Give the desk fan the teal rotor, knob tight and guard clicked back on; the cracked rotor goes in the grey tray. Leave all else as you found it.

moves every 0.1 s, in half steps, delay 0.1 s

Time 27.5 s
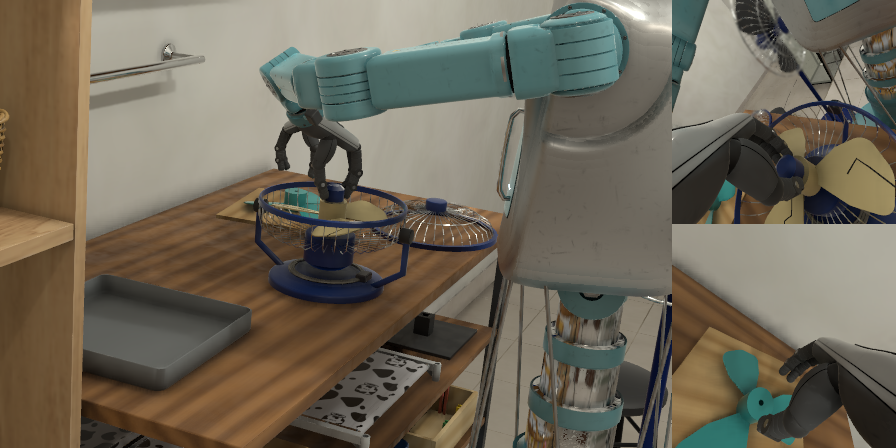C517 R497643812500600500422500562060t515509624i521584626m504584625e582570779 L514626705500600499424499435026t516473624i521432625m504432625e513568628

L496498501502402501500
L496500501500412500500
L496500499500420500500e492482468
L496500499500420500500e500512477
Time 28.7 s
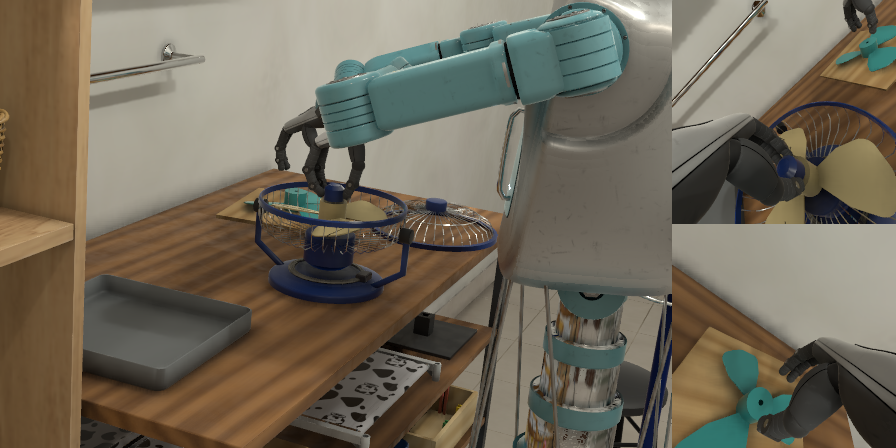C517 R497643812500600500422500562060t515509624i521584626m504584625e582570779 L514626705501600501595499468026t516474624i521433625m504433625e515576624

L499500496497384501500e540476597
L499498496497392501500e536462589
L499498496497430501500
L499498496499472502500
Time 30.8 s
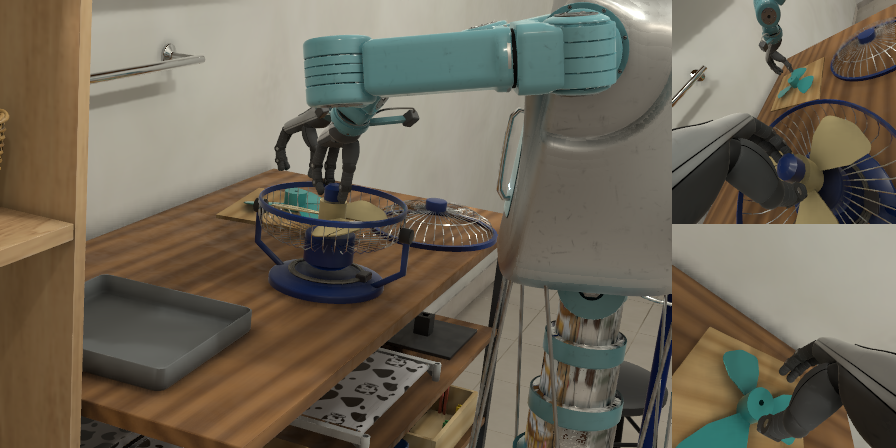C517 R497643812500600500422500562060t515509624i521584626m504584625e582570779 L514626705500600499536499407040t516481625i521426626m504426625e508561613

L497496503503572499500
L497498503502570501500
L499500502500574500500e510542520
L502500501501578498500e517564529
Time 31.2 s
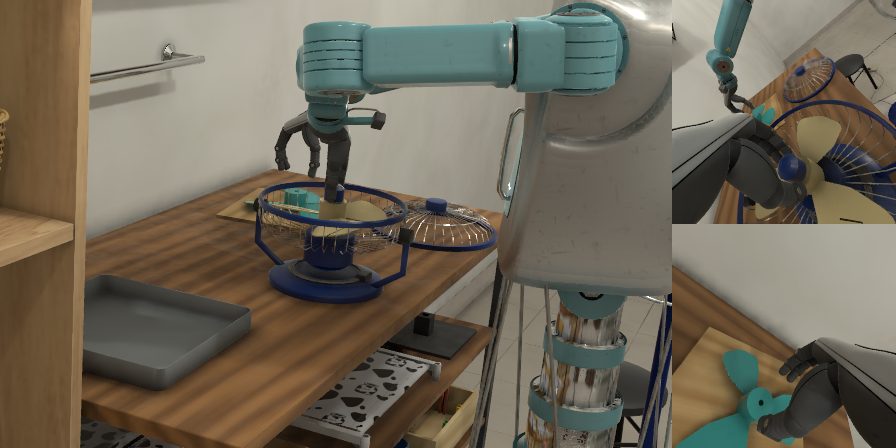C517 R497643812500600500422500562060t515509624i521584626m504584625e582570779 L513626705500600499482499402040t516481625i521426626m504426625e508559613

L503500499501584498500
L500500500500598500500
L499500502500606500500
L502500501500598500500
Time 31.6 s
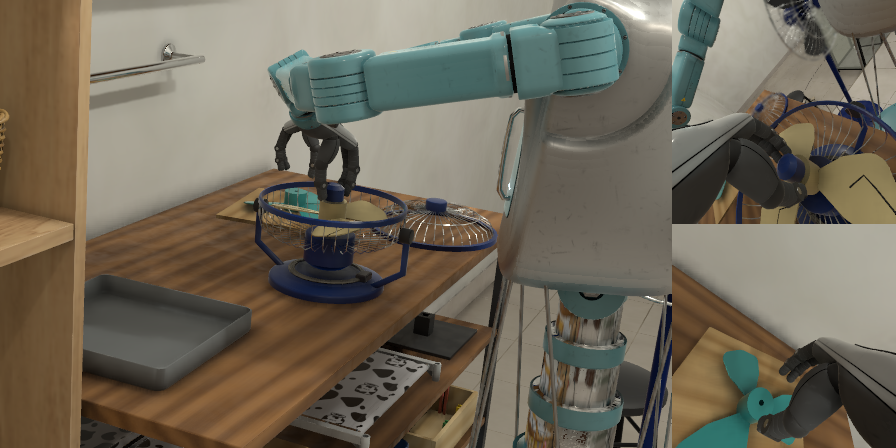C517 R497643812500600500422500562060t515509624i521584626m504584625e582570779 L513626705500600499429500430040t516481625i521426626m504426625e512568623

L502500501500586500500
L500498500501568503500
L500498500499536502500
hold
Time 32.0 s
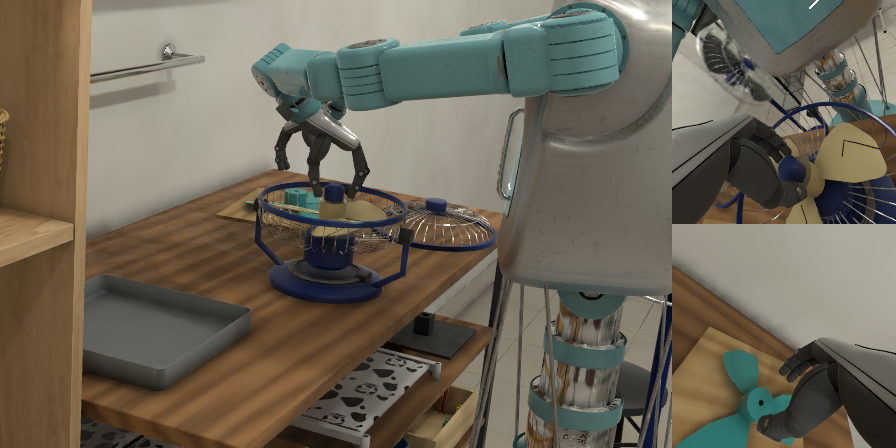C517 R497643812500600500422500562060t515509624i521584626m504584625e582570779 L514626705502600501401502484040t516481625i521426626m504426625e522566645

hold
L498502499499500502500
Lt500496500i500503500m500502500
Lt500494500i500506500m500505500
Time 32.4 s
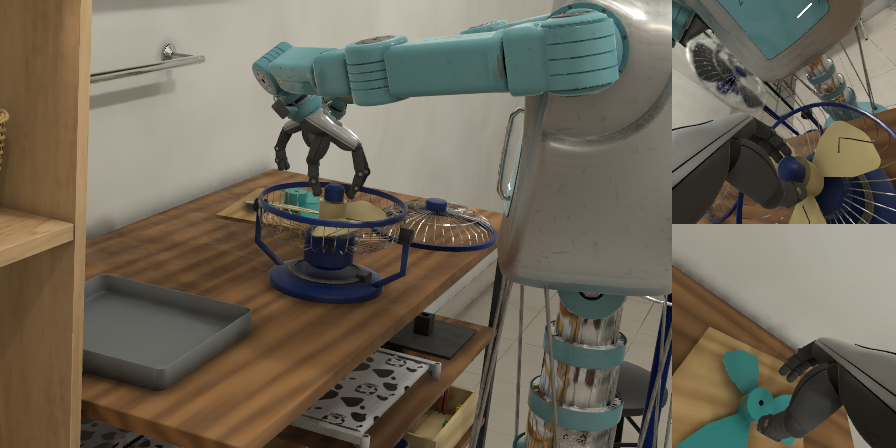C517 R497643812500600500422500562060t515509624i521584626m504584625e582570779 L513626705501600500401501489040t516481625i521426626m504426625e524566648

Lt500494500i500506500
Lt499495500i500506500m500505500
Lt499495500m500505500
L500500500500498500500t499500500i500501500m500505500
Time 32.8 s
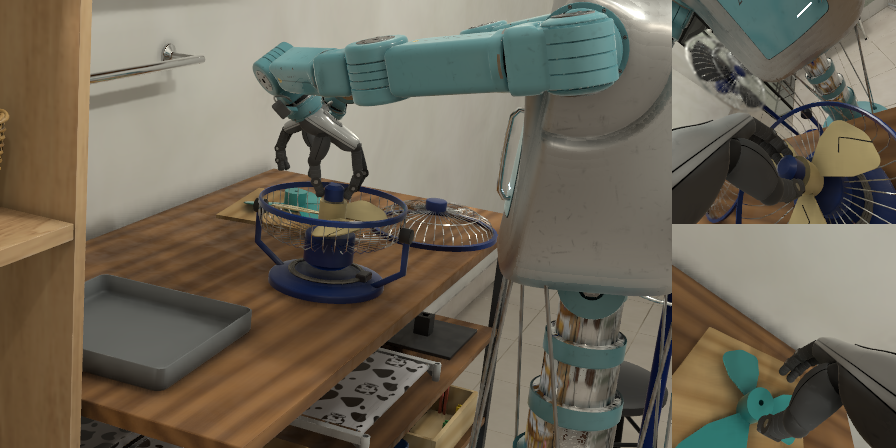C517 R497643812500600500422500562060t515509624i521584626m504584625e582570779 L513626705501600500401501489030t516476625i521431626m504431625e524566648

L498500499500496500500m500502500
L498500499500478500500t500492498i499507498m500501499e475498463
L498500499499456502500t501484496i499512497m500503498
L498500499499428502500t502479494i499515496m500505498
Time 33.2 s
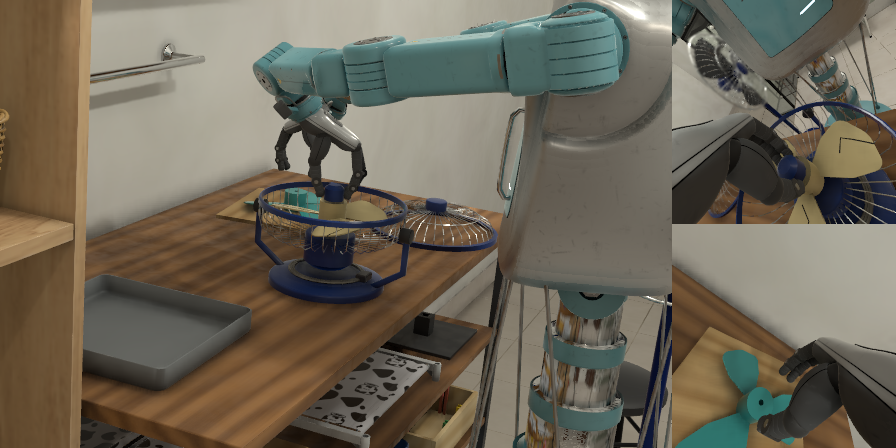C517 R497643812500600500422500562060t515509624i521584626m504584625e582570779 L513626705500600500402500482028t515476625i521432626m504433626e522566645

L498498499502404501500m500506498
L498498499503394499500t503482495i499515496e458502381
L498498499502394501500
L498498499500402500500
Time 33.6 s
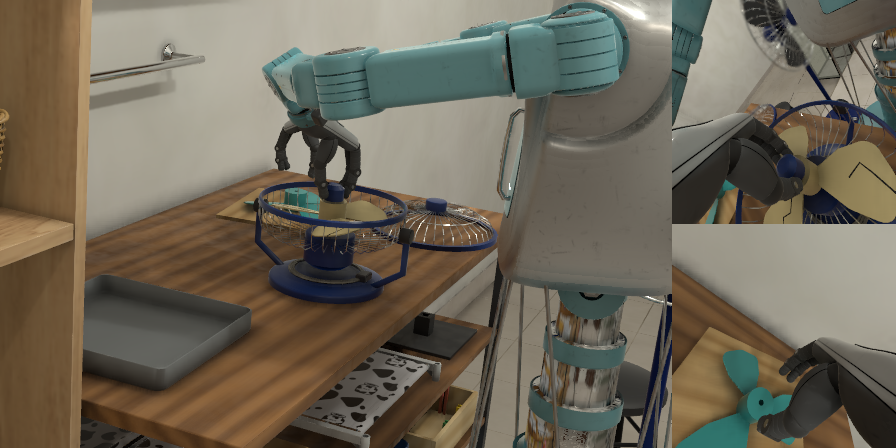C517 R497643812500600500422500562060t515509624i521584626m504584625e582570779 L513626705500600499429499429025t514473624i521432626m504434625e512567623

L498498499502414501500
L498498499503422499500
L500500500500422500500e500508477
L500500500500418500500e510556483
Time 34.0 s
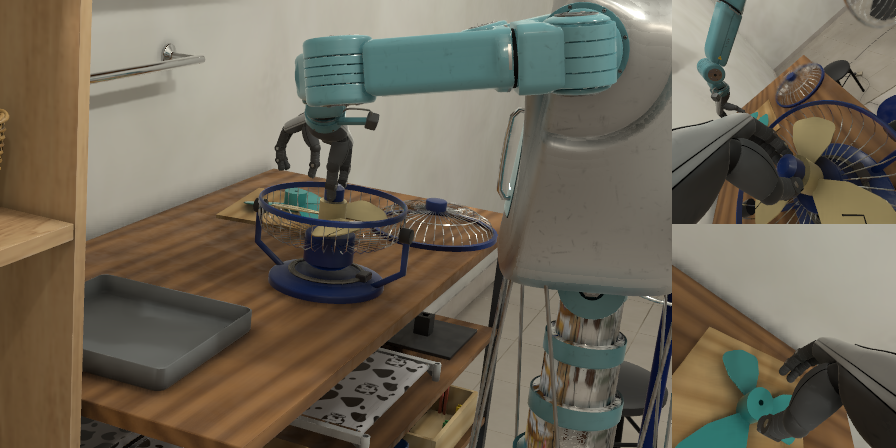C517 R497643812500600500422500562060t515509624i521584626m504584625e582570779 L514626705500600499485499401025t515473624i521433626m504434625e508561612

L498498499500410500500e517570495
L498498499501400503500
L498498499501390503500
L497498501501384503500
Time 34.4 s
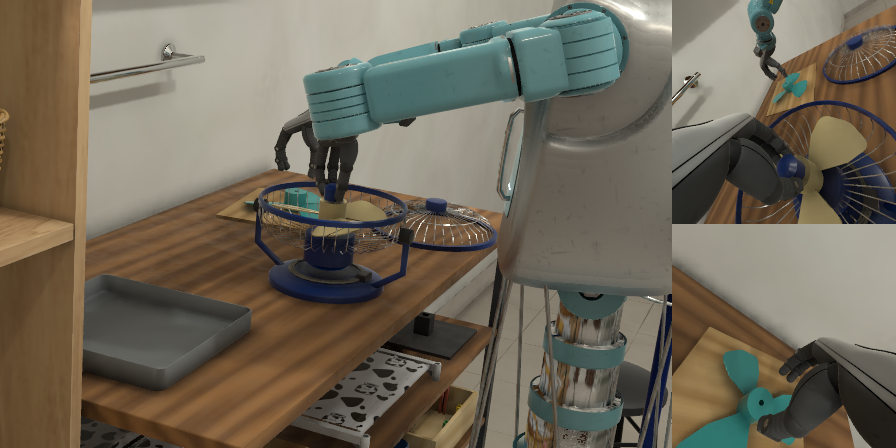C517 R497643812500600500422500562060t515509624i521584626m504584625e582570779 L514626705501600499546499411025t515473624i521433626m504434625e511572612

L497498501500382500500e530518589
L498498499499382502500
L498498499497384501500e538498601
L500498500498384499500e536472602
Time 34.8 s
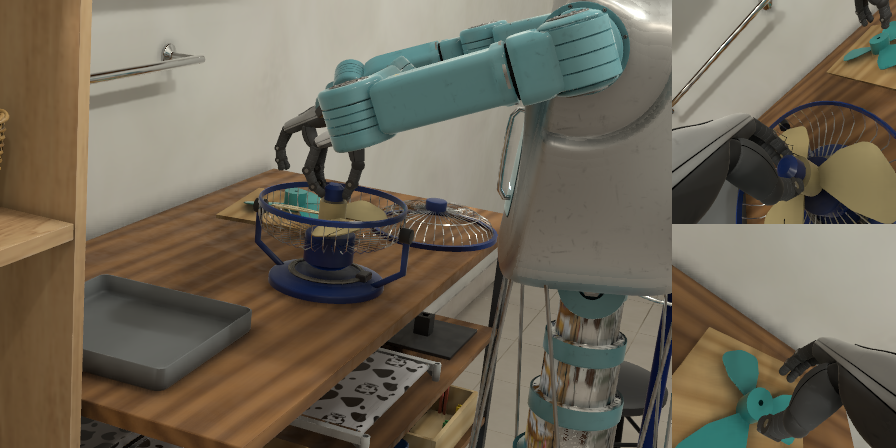C517 R497643812500600500422500562060t515509624i521584626m504584625e582570779 L513626705501600500597499475025t515474624i521434626m504435625e517578628

L500498500497386501500e533450597
L501496498499420502500e526460564
L499496497499466502500
hold
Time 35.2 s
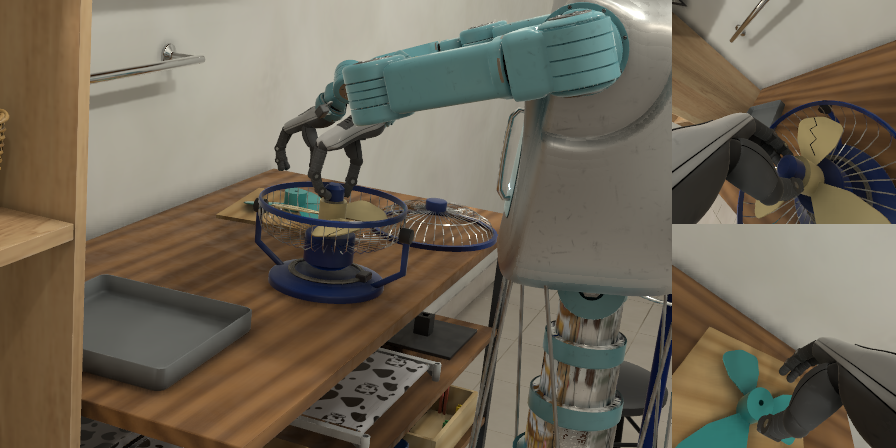C517 R497643812500600500422500562060t515509624i521584626m504584625e582570779 L514626705501600500588500547025t515474624i521434626m504435625e524572646

hold
hold
L500500500500500500500
hold
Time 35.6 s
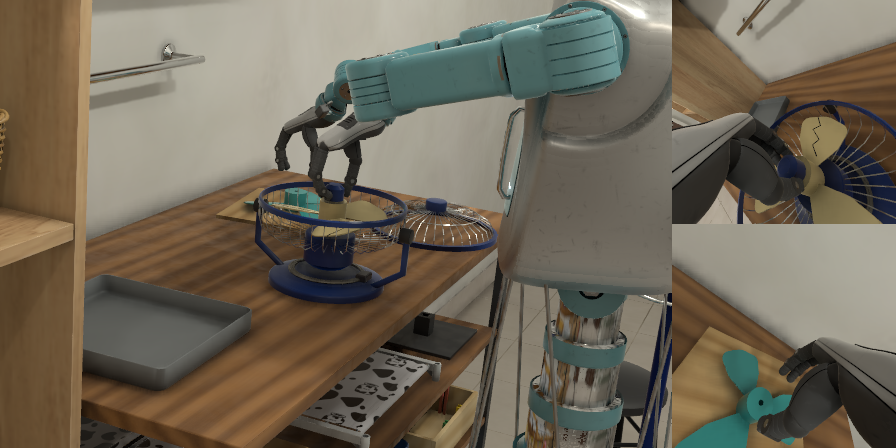C517 R497643812500600500422500562060t515509624i521584626m504584625e582570779 L514626705500600499587500550025t515474624i521434626m504435625e525571646

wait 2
L498498499t501486496i499510497m500502499
L498498499500506500500t500496499i500503499m500501499
L498496499500524500500t500501500i500499500m500499500
L498496499500548500500t500501500i500498500m500498500
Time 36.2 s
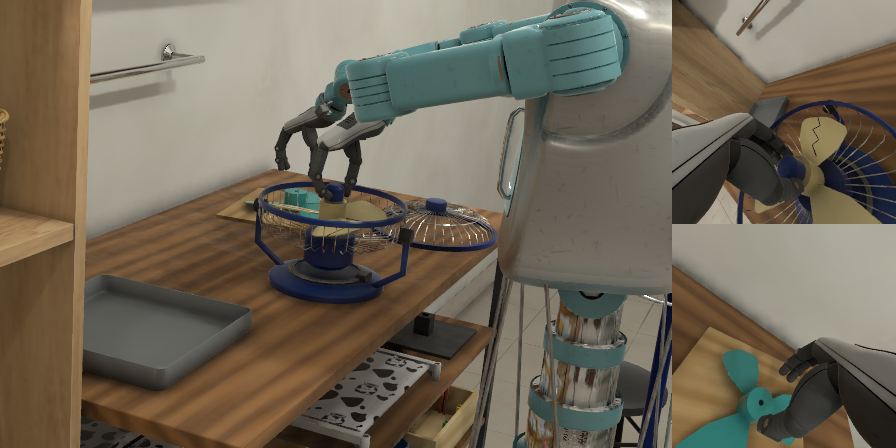C517 R497643812500600500422500562060t515509624i521584626m504584625e582570779 L513626705501600500588500547027t515475624i521433626m504434625e524571645

L498498499502578501500t500501500i500498500m500498500
L501500498501602498500t500501500i500498500m500497500
L501500498501614498500t499505500i500493500m500494500e453486407
L500500500500616500500i500494500m500494501
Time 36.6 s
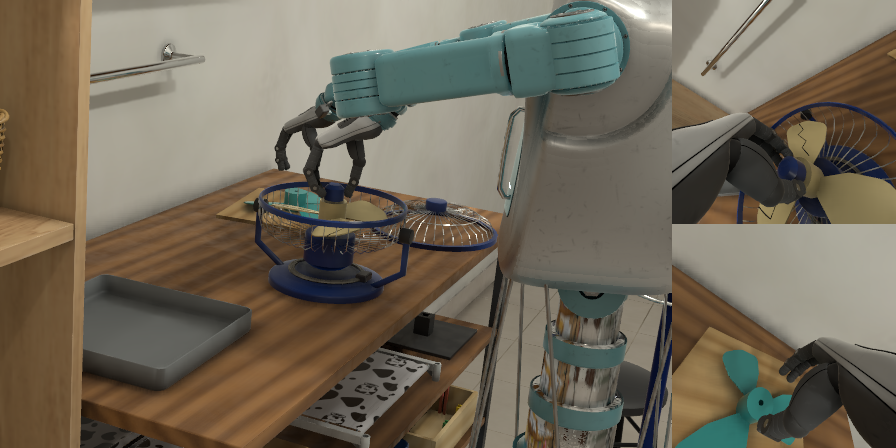C517 R497643812500600500422500562060t515509624i521584626m504584625e582570779 L513625705501600500599499489032t516478625i521430626m504431625e515568631

L500500500500616500500
L500502500501616498500t500500499e473468416
L500500500501610498500t500499500i500500499
L501500498501602498500t500499500
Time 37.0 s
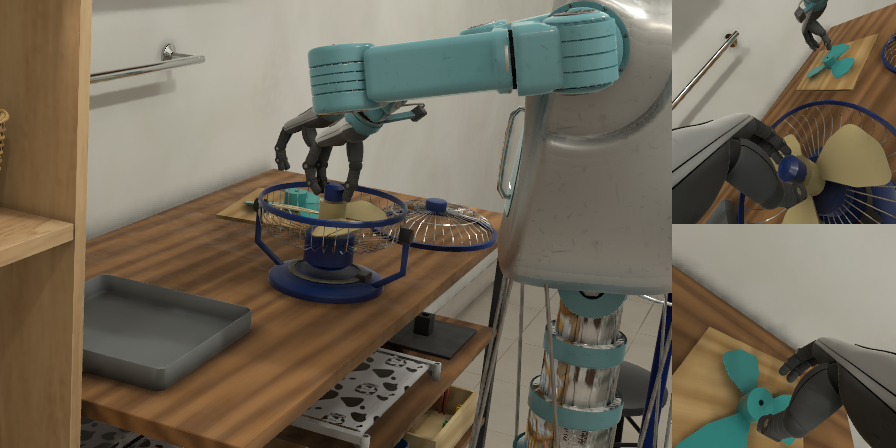C517 R497643812500600500422500562060t515509624i521584626m504584625e582570778 L513626705500600499559499420041t515482624i521425626m504426626e509562614

L500500500501592498500
L499500502501580498500
L499498502503572499500
L497498501503570499500
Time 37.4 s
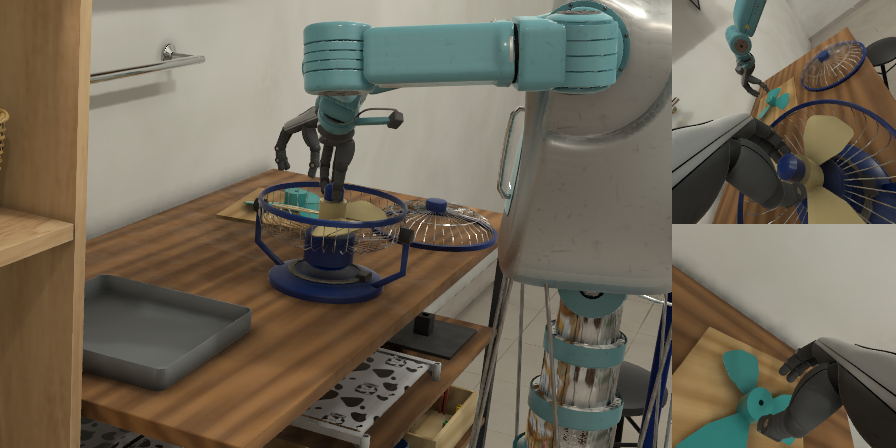C517 R497643812500600500422500562060t515509624i521584626m504584625e582570778 L513626705500600499507499400040t515481625i521425625m504426626e508558612

L499500502501574498500e508544518
L501500503500578500500e516566531
L502500501500584500500
L501500498500598500500
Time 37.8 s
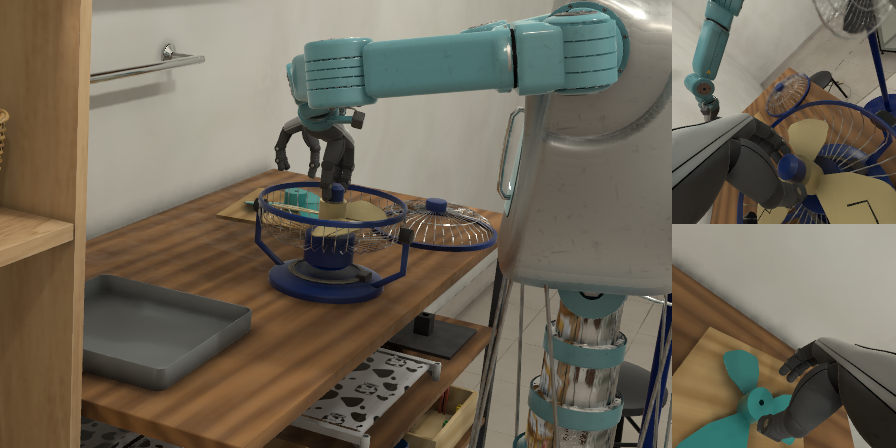C517 R497643812500600500422500562060t515509624i521584626m504584625e582570779 L513626705500600499456500410040t515481625i521425625m504426626e509565616

L500500500500606500500
L502500501500598500500e542486615
L502500501500588500500
L500498500499568502500
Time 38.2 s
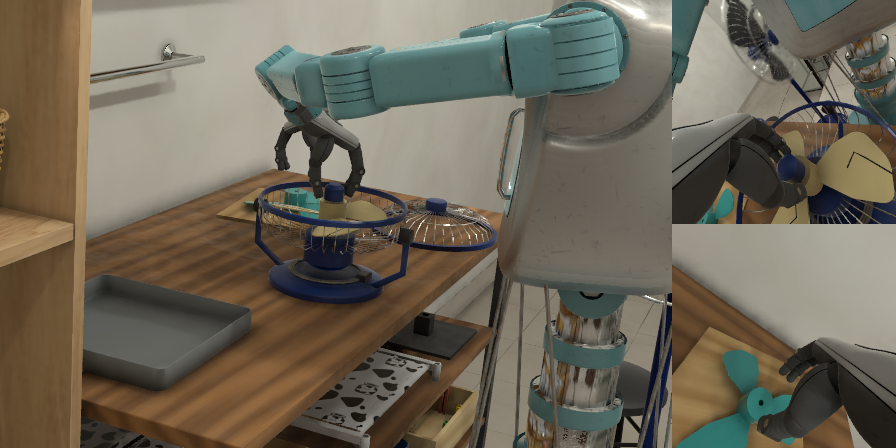C517 R497643812500600500422500562060t515509624i521584626m504584625e582570779 L513626705501600500409501459040t515481625i521425625m504426626e516567635

L500500500499536502500
hold
hold
hold
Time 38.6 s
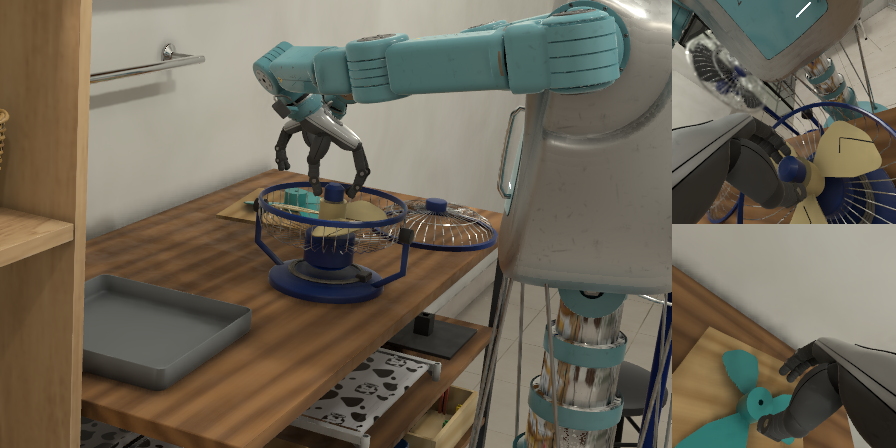C517 R497643812500600500422500562060t515509624i521584626m504584625e582570778 L514625705501600500401501489040t515481625i521425625m504426626e524565648

Lt500497500i500501501m501503500
Lt500495500i500504501m501506500
Lt500495500
L500500500500498500500t500495500i500506500m500506500
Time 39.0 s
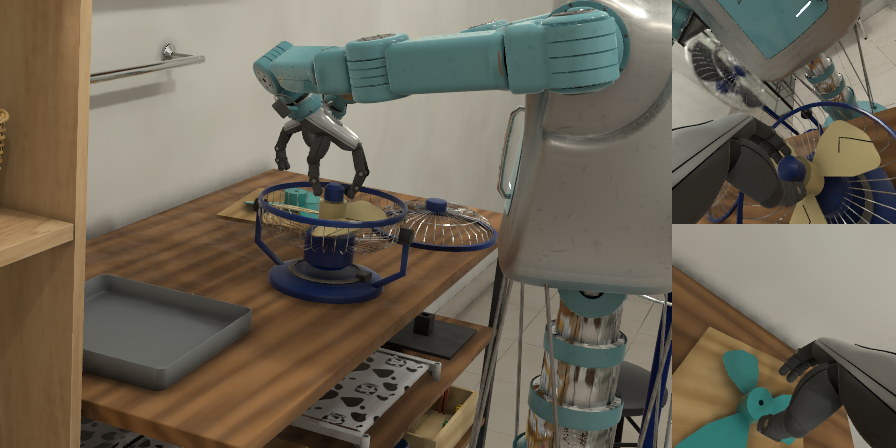C517 R497643812500600500422500562060t515509624i521584626m504584625e582570778 L513625705500600500401500489034t515478625i521427626m504430626e524565648

L500500500t500495500i500507500m500503500
L500500500500494500500t500500499i500507500m500501500
L498500499500478500500t500496499i500503499m500503499
L498502499500454500500t501488497i499507497m500505497
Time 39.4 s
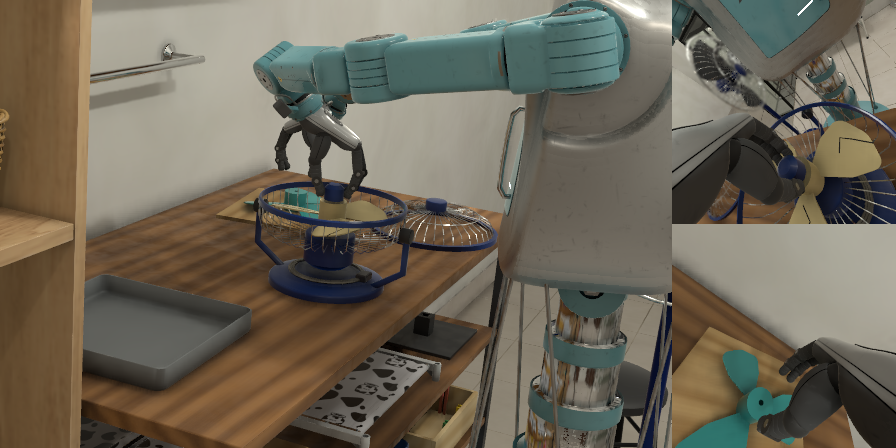C517 R497643812500600500422500562060t515509624i521584626m504584625e582570778 L514625705500600500401500485029t515477625i521432626m504432626e522565645

L496502499500426500500t502481495i499511496m500507497e447510398
L498500499500402500500t502481495i499512496
L498498499500394500500t502483496
L498498499502394501500i499513497e468476404
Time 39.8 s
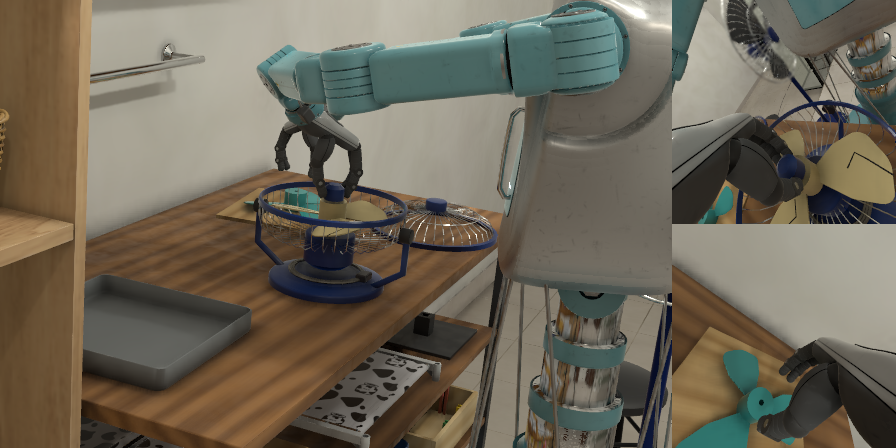C517 R497643812500600500422500562060t515509624i521584626m504584625e582570779 L513626705500600499418499443026t515474624i521432625m504433625e514567629

L498498499502404501500
L498498499503416499500m500506498
L498500499501424498500
L501500498500426500500e497496480
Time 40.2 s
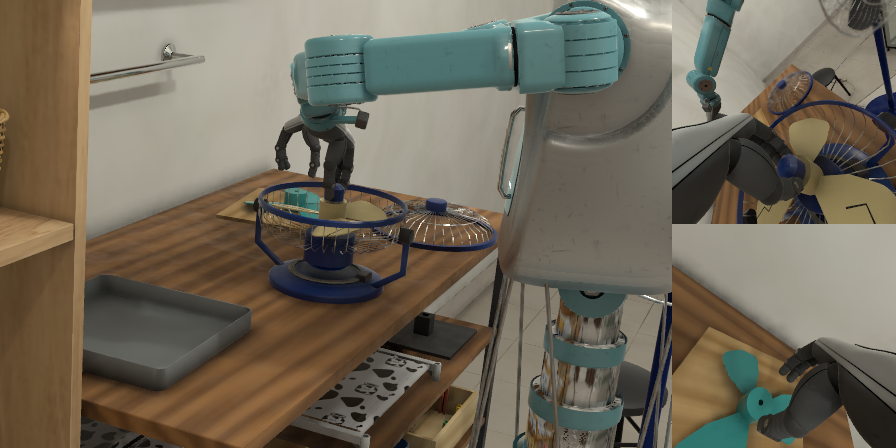C517 R497643812500600500422500562060t515509624i521584626m504584625e582570778 L513626705500600499479499402026t515473624i521432626m504434625e508559613

L500500500500422500500e506544483
L500500500502418501500e514574490
L498500499502406501500
L498498499500394500500
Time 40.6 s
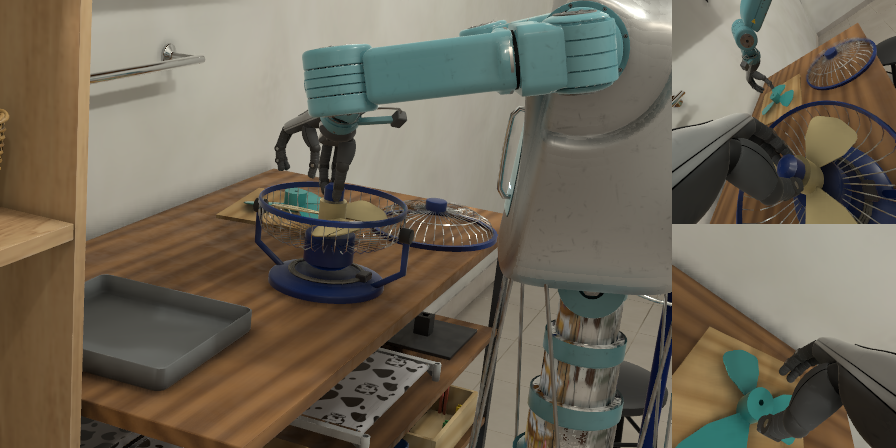C517 R497643812500600500422500562060t515509624i521584626m504584625e582570778 L514626705501600499527499404026t515474624i521432626m504434625e509567610

L497498501499386502500
L497498501499384502500e529528585
L498498499499382502500e535518593
L498498499499382502500e539506599
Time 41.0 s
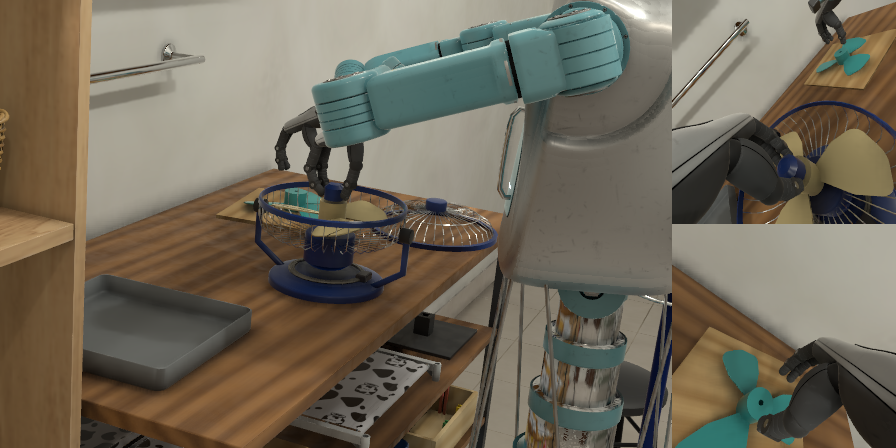C517 R497643812500600500422500562060t515509624i521584626m504584625e582570779 L514626705501600500587499451026t515474624i521432625m504434625e514576622

L498498499499382502500e539482599
L498498499497384501500e540464597
L498498499497414501500e532466571
L499498497499458502500
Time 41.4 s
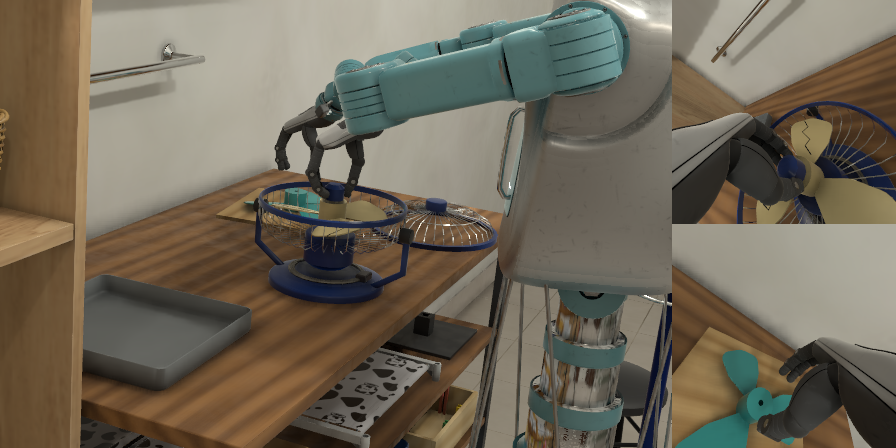C517 R497643812500600500422500562060t515509624i521584626m504584625e582570779 L513626705501600500595499532026t515474624i521433625m504435625e523573642

L499498497
hold
hold
L498498499t501487497i500508498m500503499
L498498499500506500500t500496500i500502500m500501500
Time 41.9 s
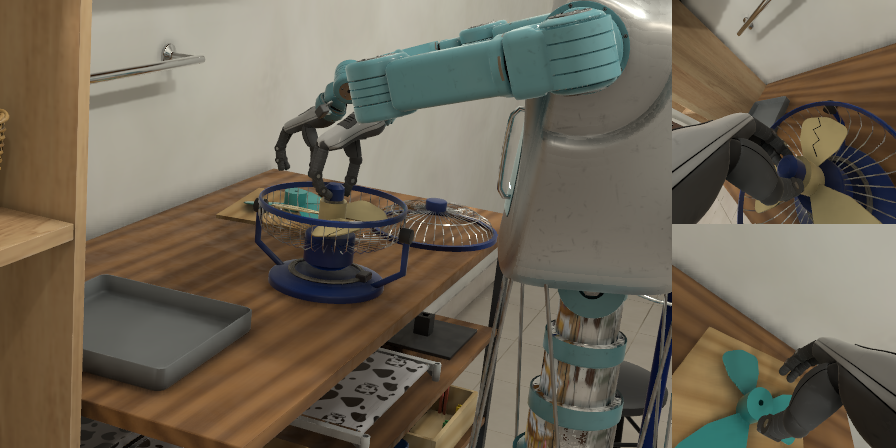C517 R497643812500600500422500562060t515509624i521584626m504584625e582570778 L514626705500600500587500550026t515474624i521433625m504435625e525572646

L498498499500524500500t500501500i500499500m500499500
L498498499500548500500t500501500i500499500m500499500
L498500499500578500500t500501500i500498500m500498500e456478444
L500502500501602498500t500501500i500497500m500497500e450480421
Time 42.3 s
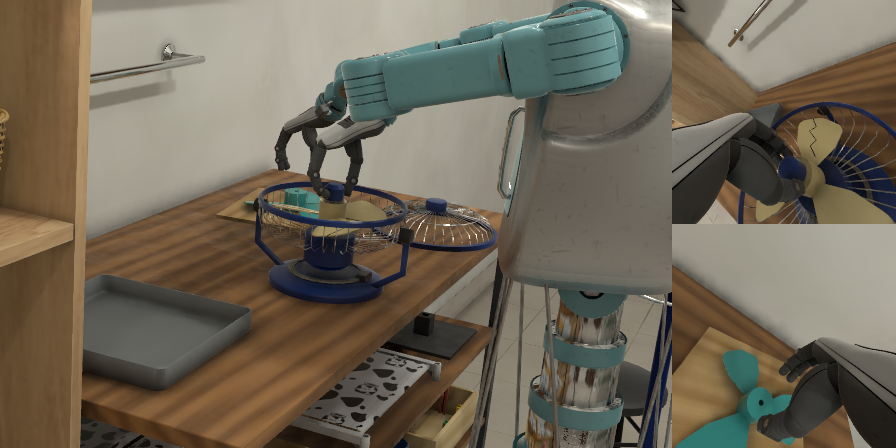C517 R497643812500600500422500562060t515509624i521584626m504584625e582570778 L513625705500600500594500534030t515477625i521431626m504434625e522571643

L501500498499614497500t500505500i500494500m500493500e453490407
L501500498501618498500t500505499
L500500500500618500500t500503499i500497500
L500500500500616500500t500500499e474466418
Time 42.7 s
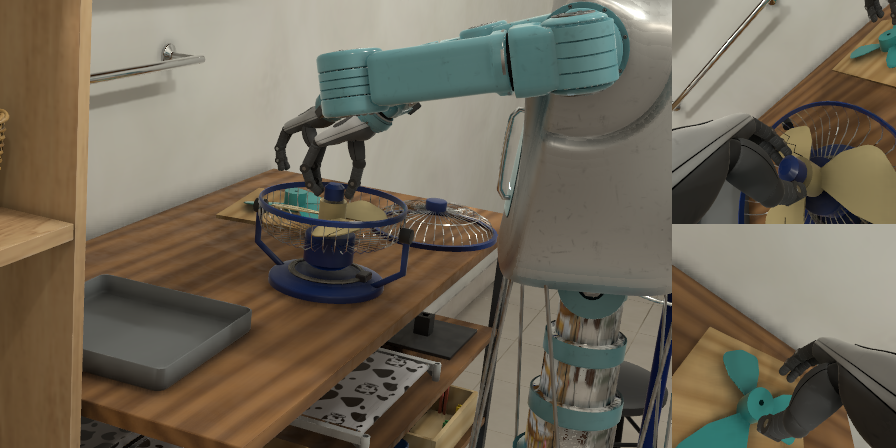C517 R497643812500600500422500562060t515509624i521584626m504584625e582570779 L513625705500600499591499459039t515481625i521426626m504428625e513568626

L502500501501610498500t500499500
L503500499501602496500
L500500500501592496500
L497500501503580499500
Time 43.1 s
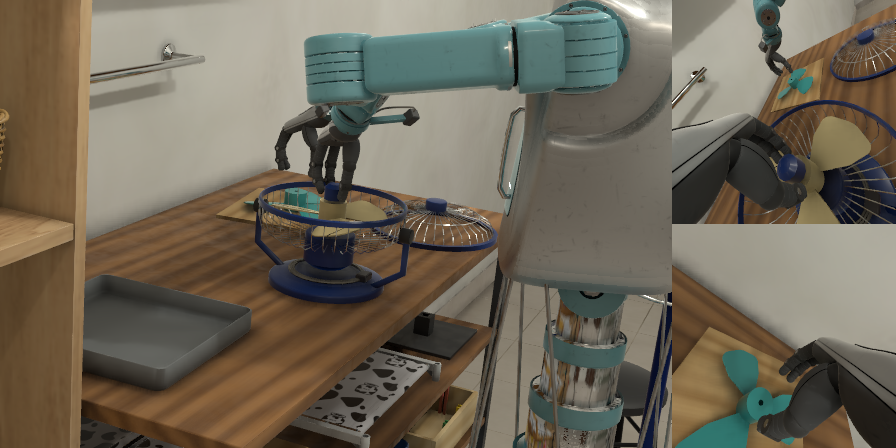C517 R497643812500600500422500562060t515509624i521584626m504584625e582570778 L514626705500600499536499407040t515481624i521425626m504426625e508561613

L497498501503572499500
L497498501500570500500
L499498502500574500500e510542520
L501500503501578498500e516564531
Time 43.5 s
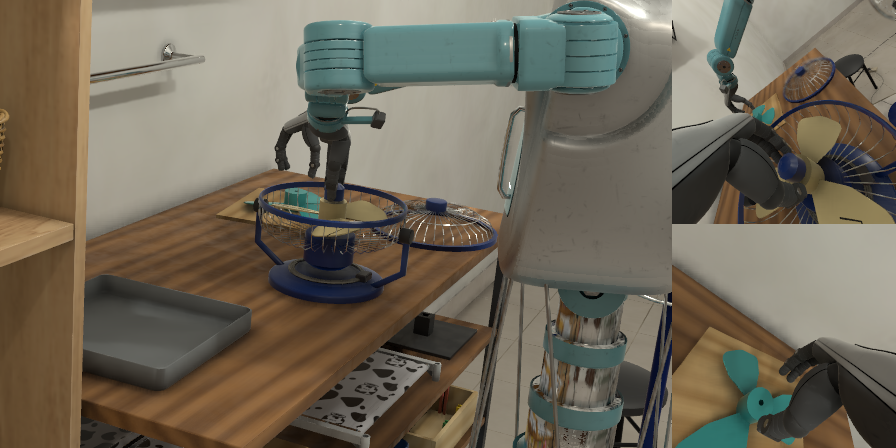C517 R497643812500600500422500562060t515509624i521584626m504584625e582570778 L513625705500600499482499402040t515481624i521425626m504426625e508558613

L502502501501584498500
L503502499500598500500
L502500501502606501500
L502500501502600501500
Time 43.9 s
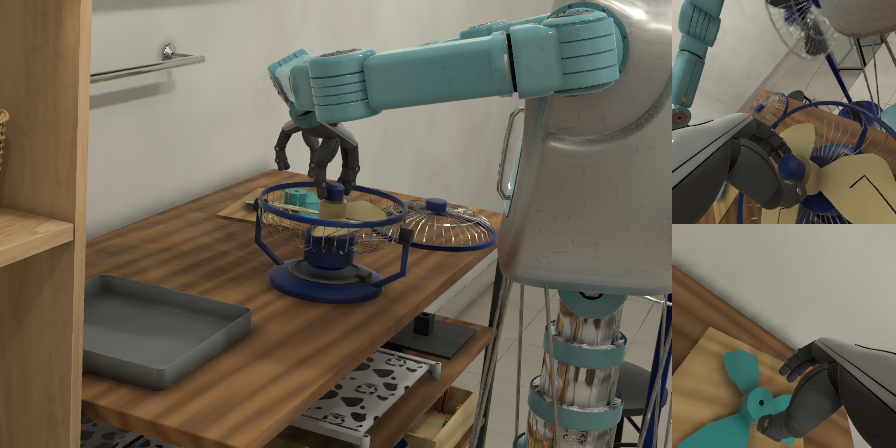C517 R497643812500600500422500562060t515509624i521584626m504584625e582570779 L513625705500600499429500429040t515481624i521425626m504426625e512568623

L500500500500590500500
L498498499499566502500
L500498500499534502500
hold
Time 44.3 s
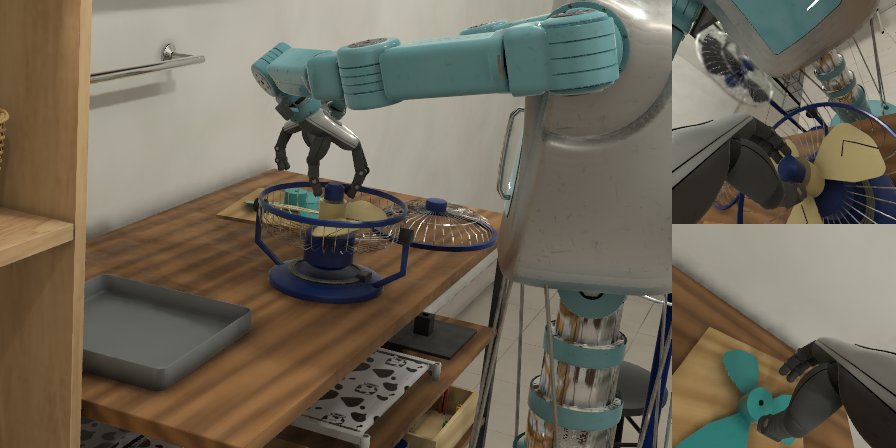C517 R497643812500600500422500562060t515509624i521584626m504584625e582570779 L514625705502600501401502484040t515481624i521425626m504426625e522566645

hold
hold
Lt500497500i500504500m501503500
Lt500495500i500506500m501505500
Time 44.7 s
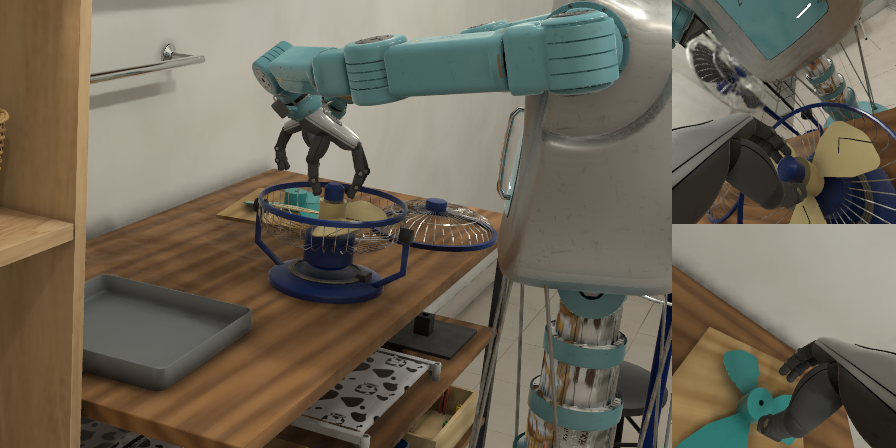C517 R497643812500600500422500562060t515509624i521584626m504584625e582570779 L513625705501600500401501489040t515481624i521425626m504426625e524565647

Li500506500m500505500
L500500500499498502500t500496500i500507500m500505500
Lt500496500i500504500m500505500
L498500499500494500500t500501500i500501499m500505500
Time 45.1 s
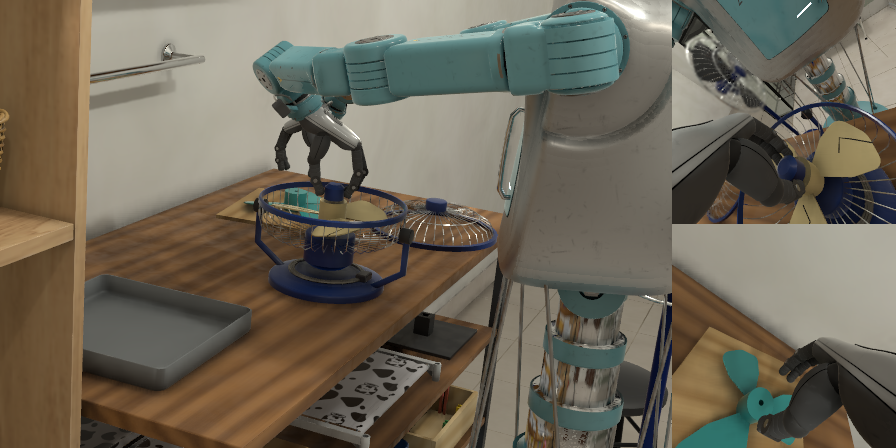C517 R497643812500600500422500562060t515509624i521584626m504584625e582570779 L513625705500600500401500488030t515477624i521431626m504431625e523565647

L498502499500478500500t500497499i499505498m500501499e477498469
L498502499500454500500t500490497i499510497m500503498
L498500499500426500500t501482496i499514497m500504498
L498500499500402500500t501482495i499514496m500505498
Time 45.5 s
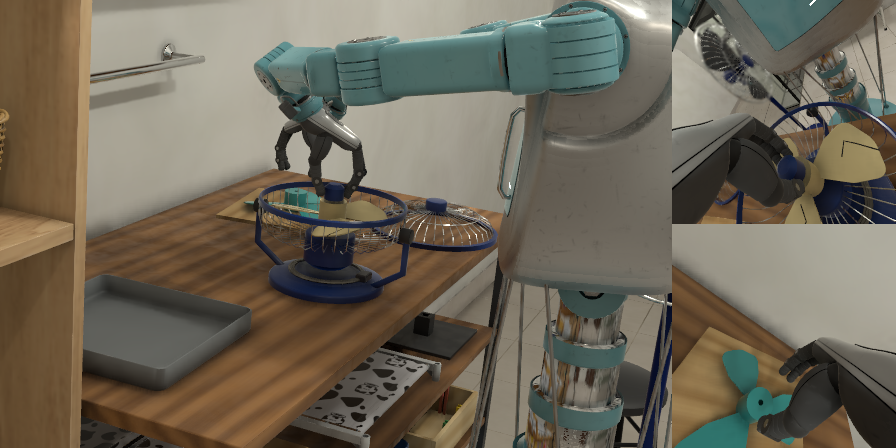C517 R497643812500600500422500562060t515509624i521584626m504584625e582570779 L514625705500600500404500473028t515476624i521432625m504433625e519566640

L496498499500394500500t502483496e461502384
L496498501502394501500i499514496m500506498e468474404
L496498501502404501500
L496498499503416499500e482452455
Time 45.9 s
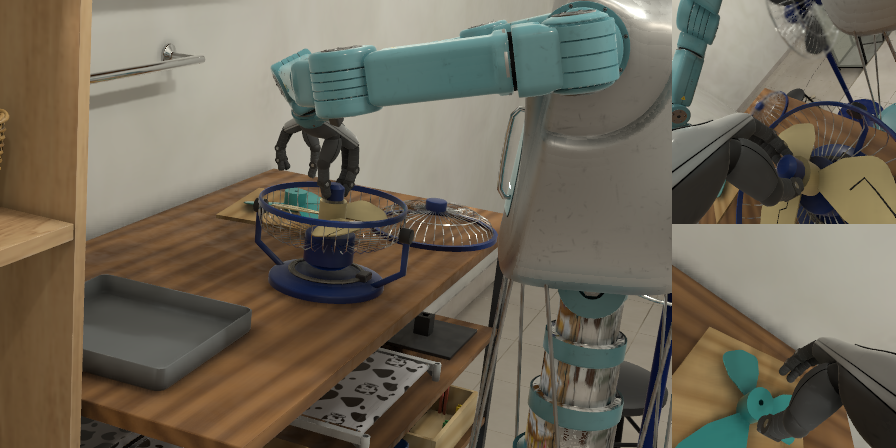C517 R497643812500600500422500562060t515509624i521584626m504584625e582570779 L514625705500600499445499417026t516474624i521433625m504434625e510565619

L498500499503424499500e489464471
L499500497500424500500e497502478
L499500497500422500500e507548481
L498500499500418500500e515574493
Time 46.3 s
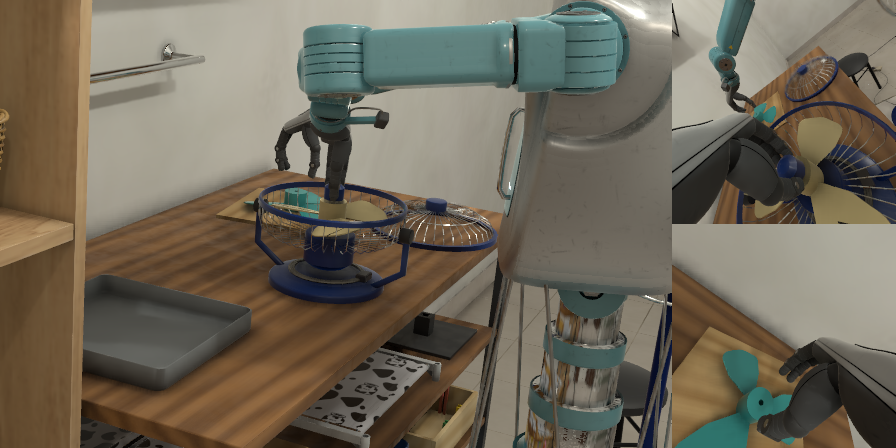C517 R497643812500600500422500562060t515509624i521584626m504584625e582570779 L514625705501600499505499400026t516474624i521433625m504434625e508563611

L498498499501406503500
L498498499499392502500
L498498499499386502500
L498496499499384502500e528526582
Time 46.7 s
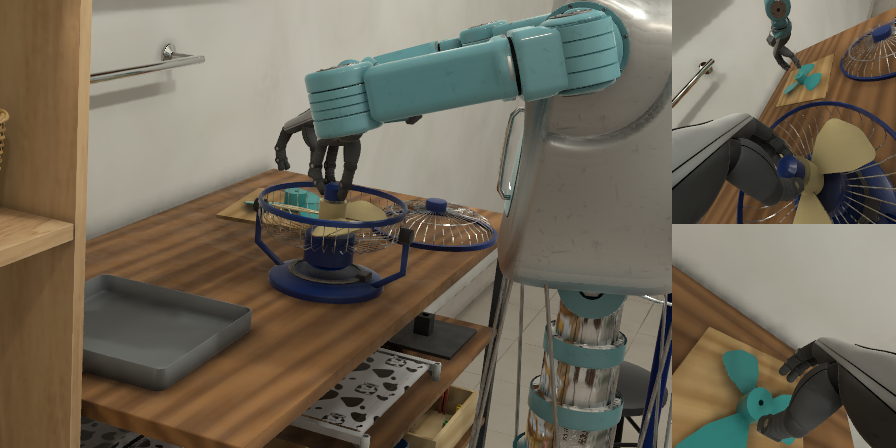C517 R497643812500600500422500562060t515509624i521584626m504584625e582570779 L514625705501600499560499420026t516474624i521433625m504434625e511572614

L498496499501382503500t500484495m501504498e535516593
L498496499499382502500e540504597
L499494497499384502500e537478598
L499494497499386502500e536462596
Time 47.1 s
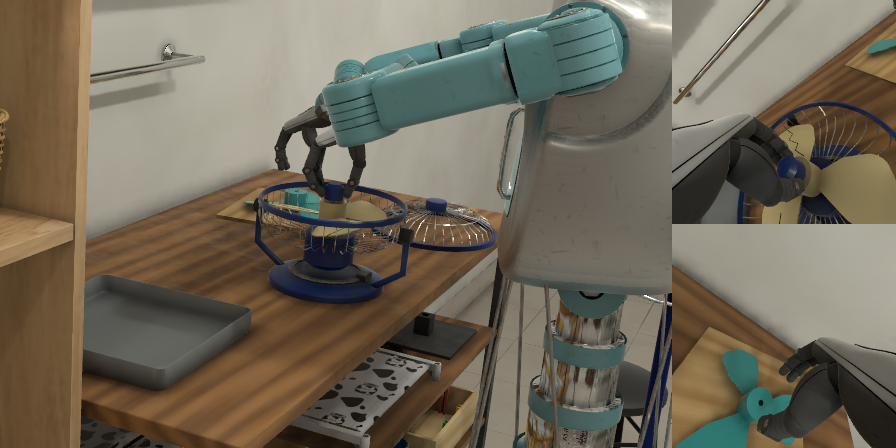C517 R497643812500600500422500562060t515509624i521584626m504584625e582570779 L513625705501600500600499491026t515475624i521434625m504434625e519577632

L501492498499414502500e530466570
L501492498499456502500e516482533
hold
hold
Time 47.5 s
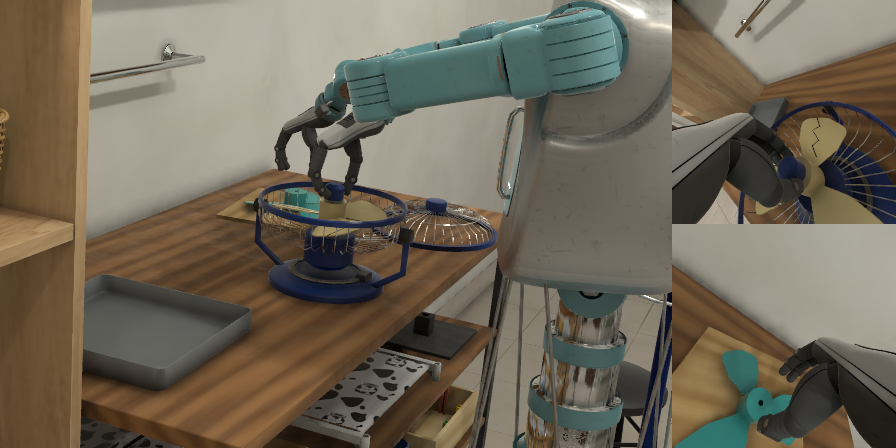C517 R497643812500600500422500562060t515509624i521584626m504584625e582570779 L513625705501600500587500549026t515475624i521434625m504434625e525571646

hold
L501496498500502500500t501487497i499509497m500503499
L501498498500506500500t500496500i500503500m500501500
L501498498500524500500t500501500i500499500m500499500
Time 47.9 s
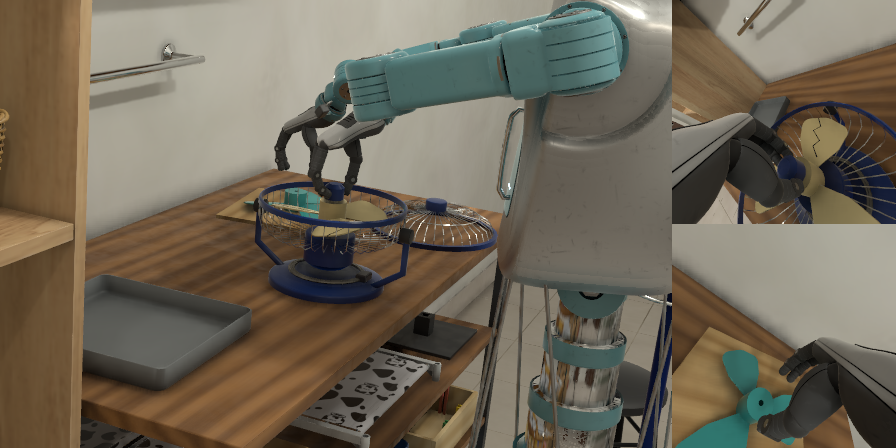C517 R497643812500600500422500562060t515509624i521584626m504584625e582570779 L513625705500600500587500550027t515475624i521434625m504434625e525571646

L499498497500550500500t500501500i500499500m500498500
L498500499500580500500t499502500i500498500m500498500
L500500500501602498500t499502500i500498500m500497500
L501502498501614498500t499504500i500494500m500495500e454488407
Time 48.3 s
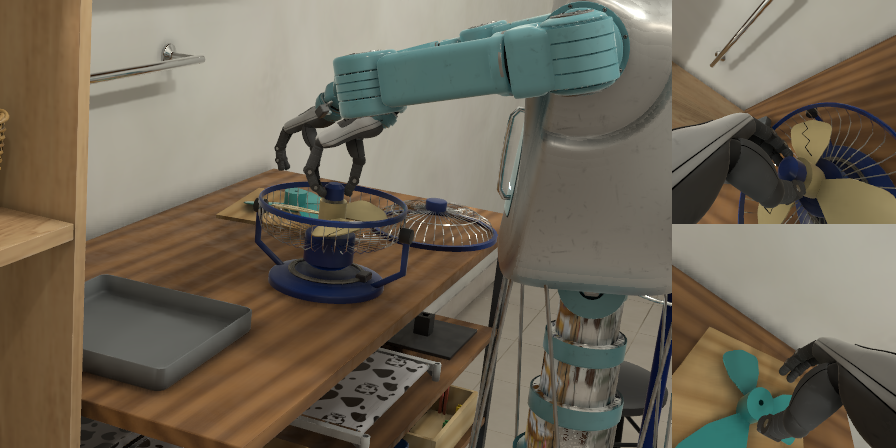C517 R497643812500600500422500562060t515509624i521584626m504584625e582570779 L513625705500600500600500510032t515478624i521431626m504432625e520570640

L501502498500618500500t500504500m500495500
L500500500500618500500t500502500
L502500501501616498500e472470418
L500500500501610498500t500499500m500499500
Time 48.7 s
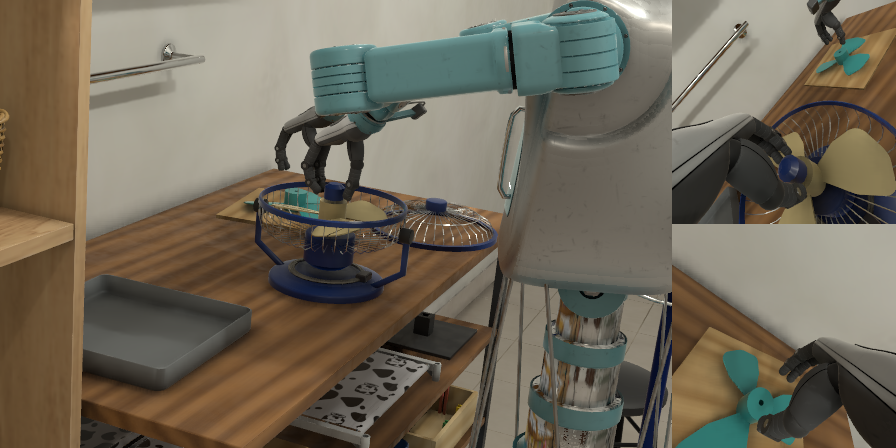C517 R497643812500600500422500562060t515509624i521584626m504584625e582570778 L513625705500600499575499433040t515482624i521426626m504427625e511566621

L501502498501604498500
L501500498501592498500
L500498500501580498500
L499498502503572499500
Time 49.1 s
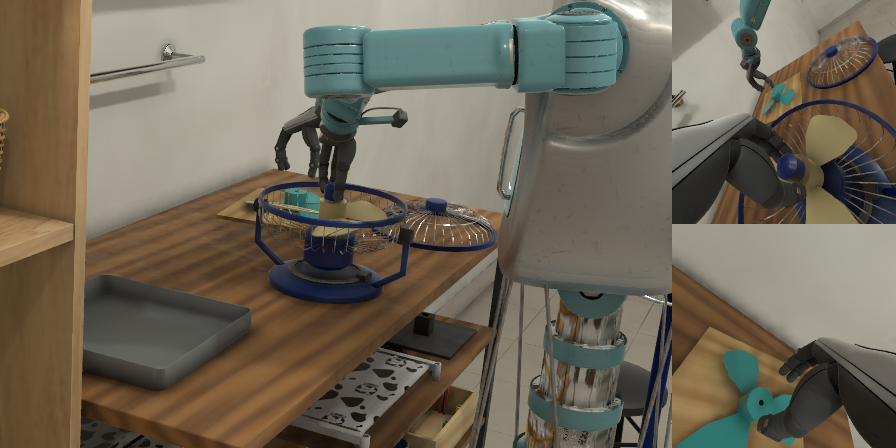C517 R497643812500600500422500562060t515509624i521584626m504584625e582570779 L513625705500600499514499401040t515481624i521426626m504426625e508559612

L497500503503572499500
L499500502501574498500e510542520
L502500501501576498500e515554531
L502500501500584500500
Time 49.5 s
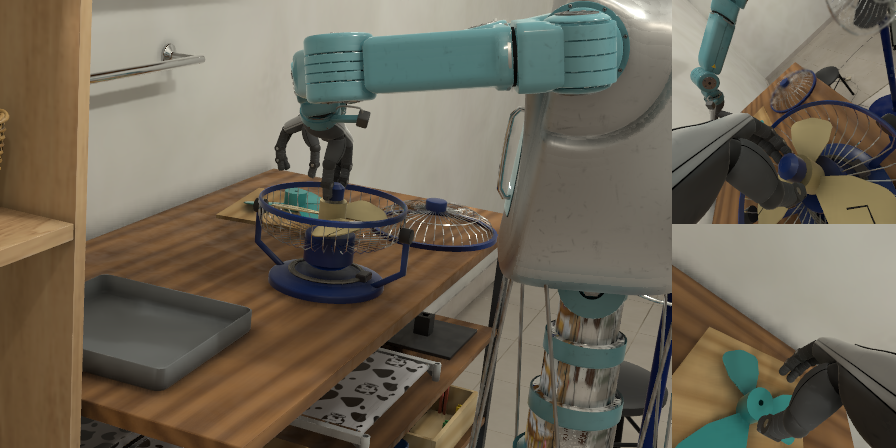C517 R497643812500600500422500562060t515509624i521584626m504584625e582570779 L513625705500600499463499407040t515481624i521426626m504426625e508561614

L502500501500600500500
L502500501500606500500
L502500501500600500500
L500500500500590500500
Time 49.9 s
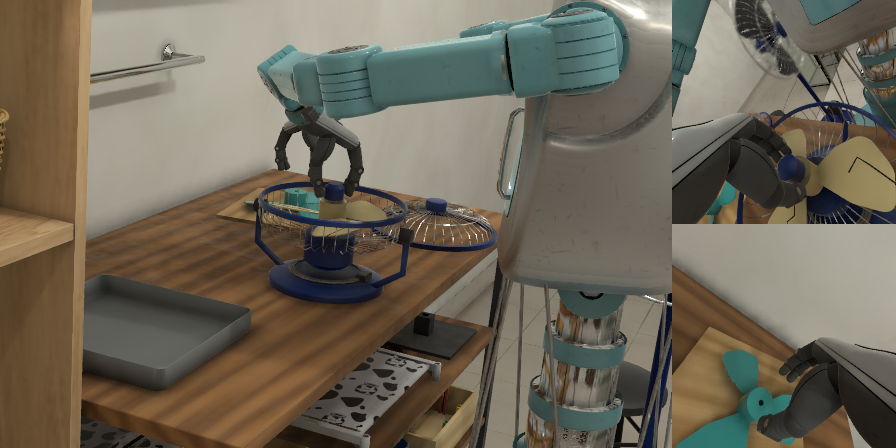C517 R497643812500600500422500562060t515509624i521584626m504584625e582570779 L513625705501600500412501452040t515481624i521426626m504426625e514567629

L500498500500566500500
L500500500499534502500
hold
hold
